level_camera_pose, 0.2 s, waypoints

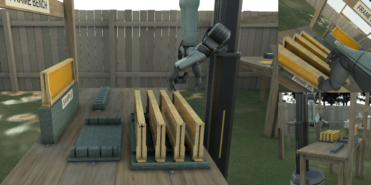R 190 244 970, -4 100 -1, -100 -4 -4, 39, tips 20 16 139, 20 96 140, 8 53 90, -13 49 79. Base. Camera 440, 0 26 97, 100 0 0
R547561493496600499400496496039t500500500i500500500m500500500r500500500 B500500500

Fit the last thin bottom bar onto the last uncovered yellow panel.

R547561493496600499400496496030t546530497i502531499m498517536r499504524
